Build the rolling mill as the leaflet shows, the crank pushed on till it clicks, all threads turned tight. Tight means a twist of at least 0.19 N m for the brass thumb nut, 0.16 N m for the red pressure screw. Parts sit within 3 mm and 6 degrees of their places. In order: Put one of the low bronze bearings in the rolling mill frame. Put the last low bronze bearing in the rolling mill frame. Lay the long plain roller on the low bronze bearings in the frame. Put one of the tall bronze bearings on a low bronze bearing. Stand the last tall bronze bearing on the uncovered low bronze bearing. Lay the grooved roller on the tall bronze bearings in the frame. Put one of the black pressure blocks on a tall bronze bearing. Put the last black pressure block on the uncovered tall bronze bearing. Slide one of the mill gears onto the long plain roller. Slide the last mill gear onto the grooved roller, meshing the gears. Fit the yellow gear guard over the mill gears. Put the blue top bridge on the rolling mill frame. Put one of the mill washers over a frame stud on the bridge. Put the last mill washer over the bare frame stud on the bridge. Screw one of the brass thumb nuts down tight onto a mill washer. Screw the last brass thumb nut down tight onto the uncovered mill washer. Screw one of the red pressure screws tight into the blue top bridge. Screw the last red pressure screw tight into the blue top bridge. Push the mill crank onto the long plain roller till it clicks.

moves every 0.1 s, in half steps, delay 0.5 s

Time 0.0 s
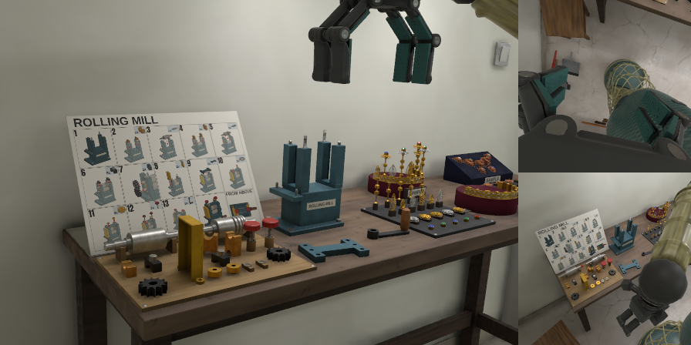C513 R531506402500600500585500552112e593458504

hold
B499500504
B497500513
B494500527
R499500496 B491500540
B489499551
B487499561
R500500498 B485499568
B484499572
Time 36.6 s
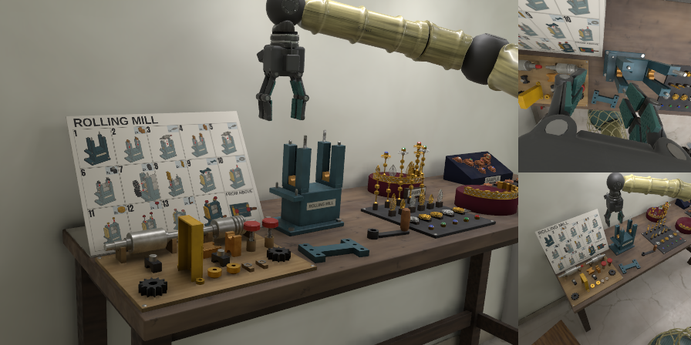C513 R512533549501600500594499533067e629497560

R421548438500546502500
R423548437500546502500e423516462
R423548437500546502500
R421548438500546502500
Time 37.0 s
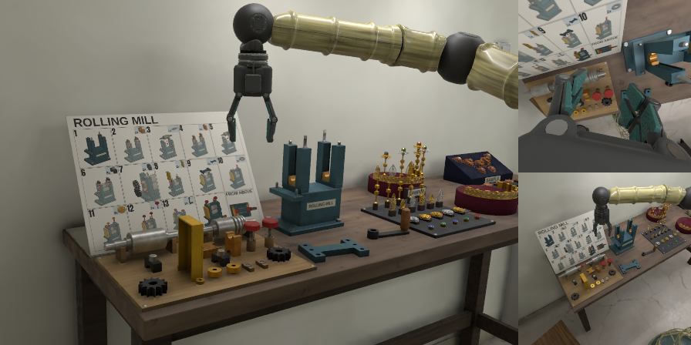C513 R495544536501600500600499499067e613497555

R421548438500546502500
R423546437500546502500
R423546439500544502500
R428546443500542502500
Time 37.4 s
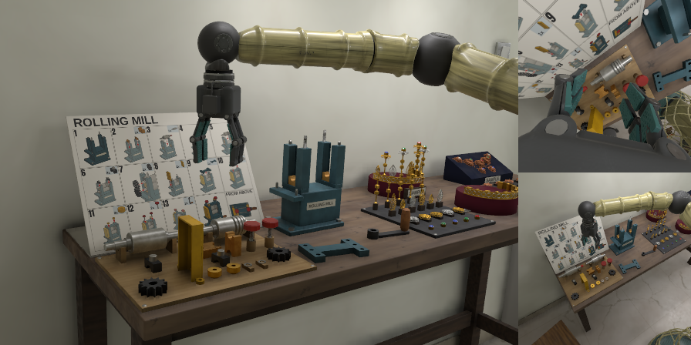C513 R476555521501600500592499461067e591500544

R442546455500534502500
R461544470500522502500
R479536485500512502500
R491528493500506502500
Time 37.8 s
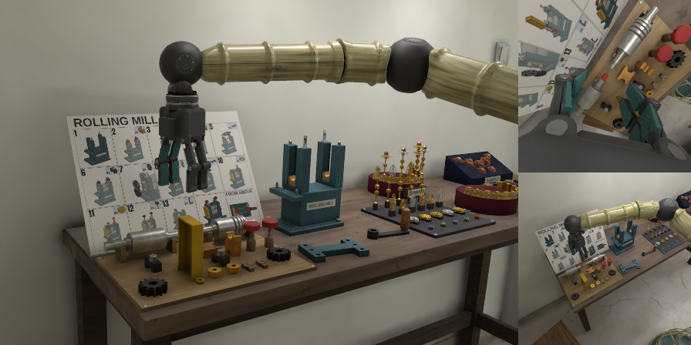C513 R461565509501600500576499435067e578502535

R497518496
R500510498
R500504500
hold
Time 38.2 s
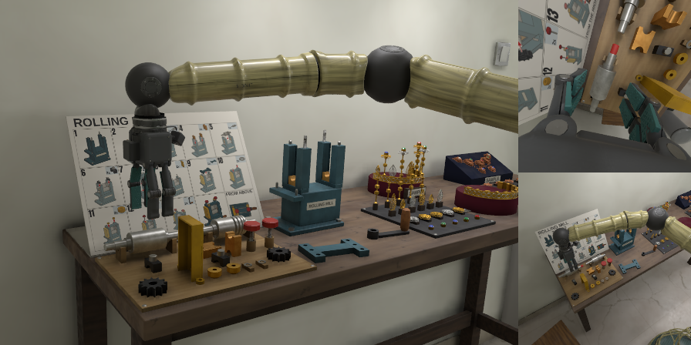C513 R448575499501600500557499418067e566507524

hold
hold
hold
R500508500500500500486
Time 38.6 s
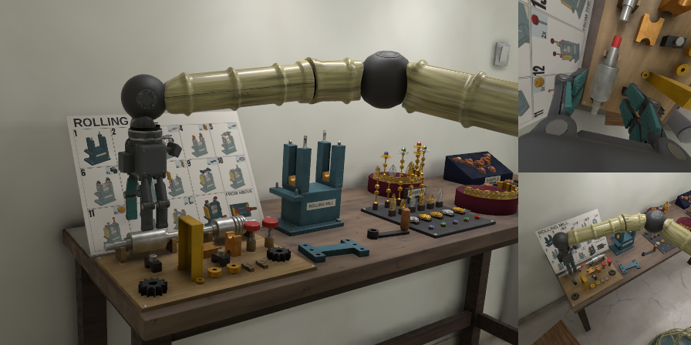C513 R447579498500600500555500417067e564509523

R500520502
R500532502
R500536502500500502500
R500530500
R500522500
R500512498
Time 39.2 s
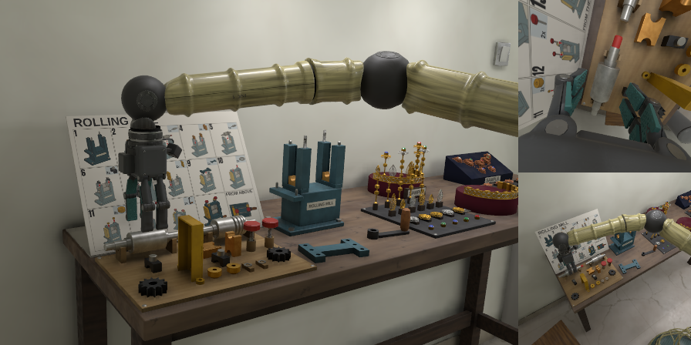C513 R447581498500600500555500417060e564511523

R502508498
hold
hold
hold
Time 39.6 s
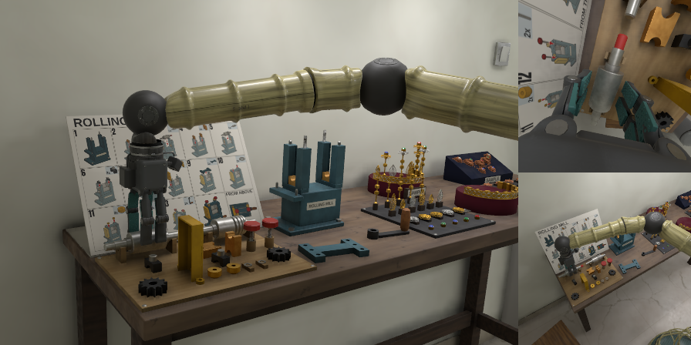C513 R447588499499600500555500417053e564514524

R500498498500500500460
R500498500500500500460
R500500500500500500460
R500500500500500500490
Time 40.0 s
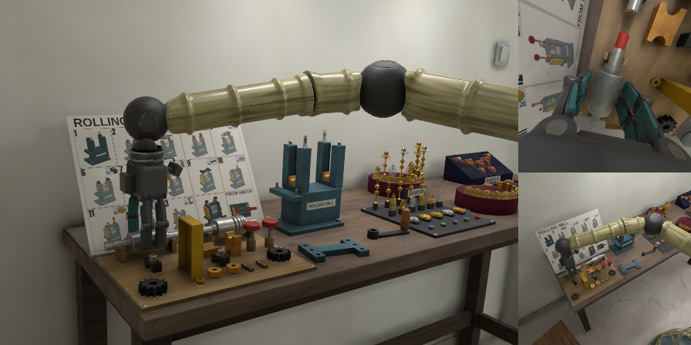C513 R447589499499600500555500417053e564514524

R500500500500500500490
R500500500500500500490
hold
hold
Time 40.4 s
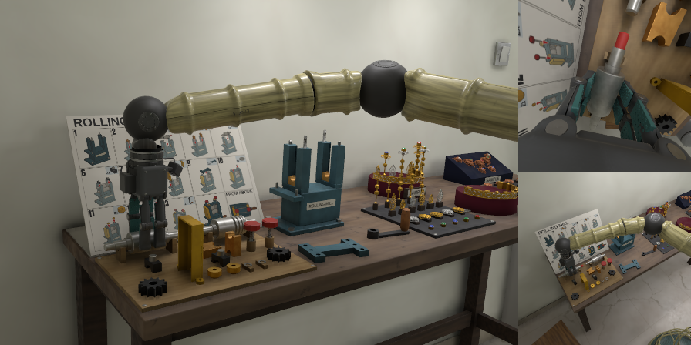C513 R447589499499600500555500417041e564514524

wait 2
R500486500
R500470500
R500438500
R504414497
R511406504
R523422515
R539438530e538476534
R557448541
R571450549
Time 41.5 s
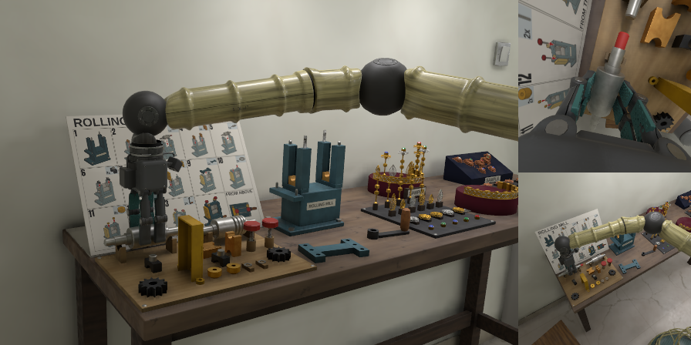C513 R447585499500600499555500417041e565512524

R578446554
R580446558
R578448558
R578448558
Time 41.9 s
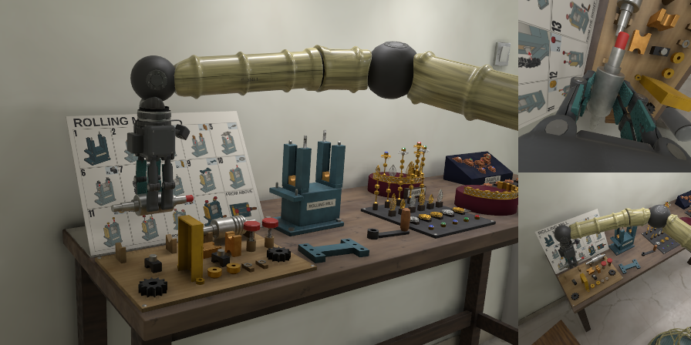C513 R452569502499600500555500417041e570504528

R578446556
R580446556
R580446556
R578446556
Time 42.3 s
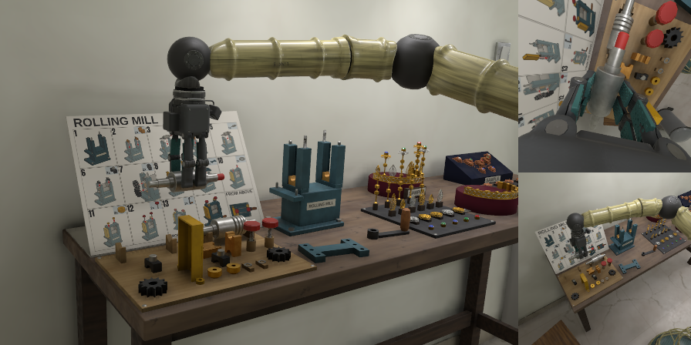C513 R467560514499600500555501417041e586499540

R578446556
R578446556e573500529
R578446556e573502527
R578448556
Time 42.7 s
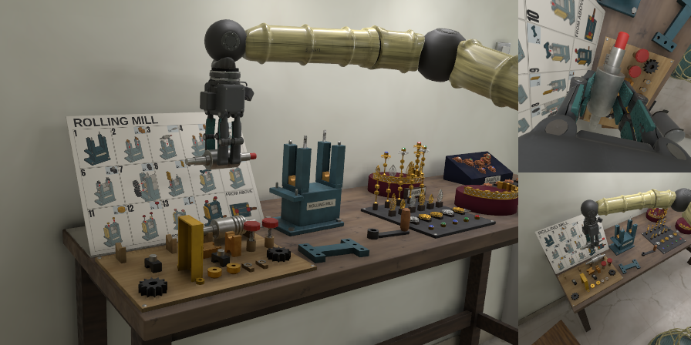C513 R484550526499600500555500417041e603495550

R580446556
R580448556
R578452556
R571470553
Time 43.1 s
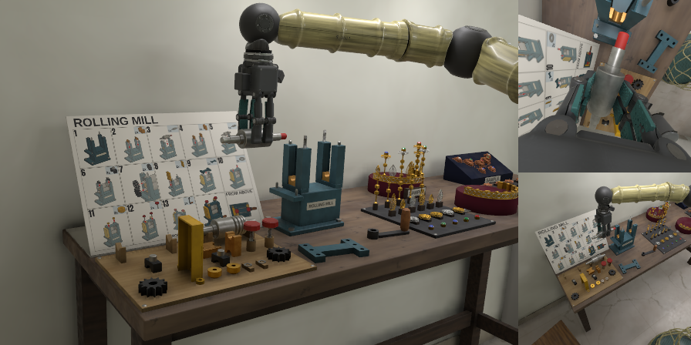C513 R503539540499600500555500417041e624494558

R564488546
R550512535
R539528526500500498500
R525542516
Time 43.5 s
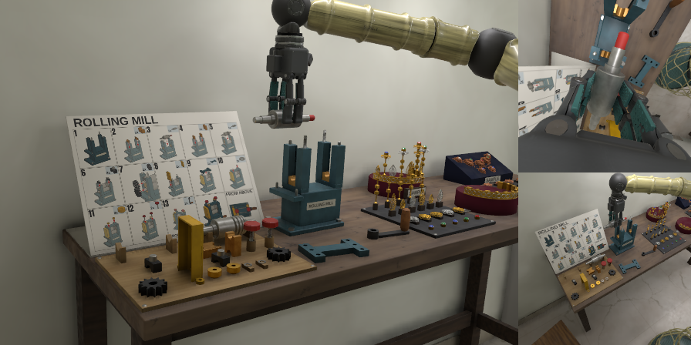C513 R518531551499600500555500417041e637493561

R513546508
R506536501
R504522499
R501508496
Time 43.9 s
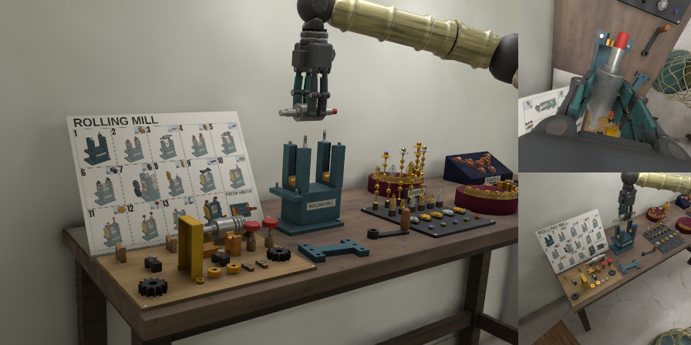C513 R531530562499600500555500417041e650496564

R501500496
hold
hold
hold
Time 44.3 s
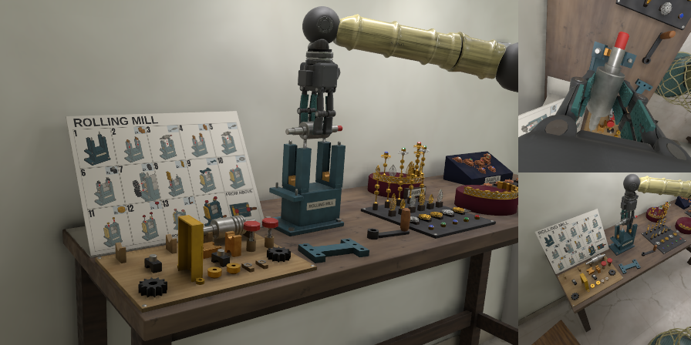C513 R535541565500600499555500417041e654501565

hold
hold
hold
hold
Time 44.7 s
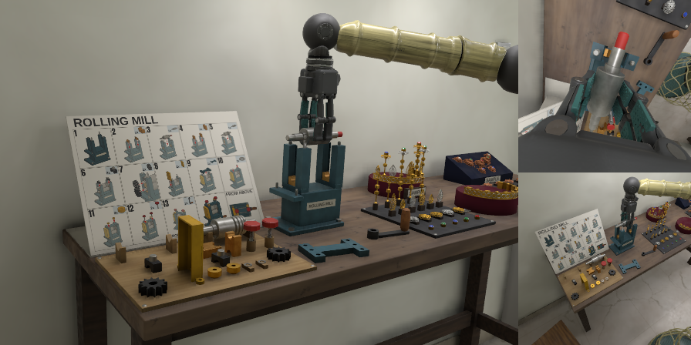C513 R535544565500600499555500416041e655502565

hold
R499490496
R499488494
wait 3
R504500497e500510502
R504514497
R502536498
R502550498
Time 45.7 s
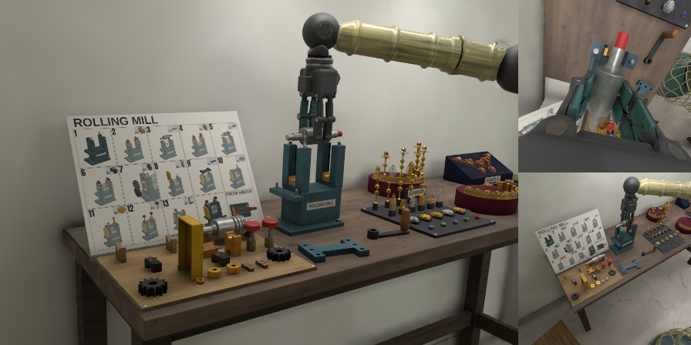C513 R535543565500600499555500417041e655501565

R502556498
R502556498
R500546498
R500536498
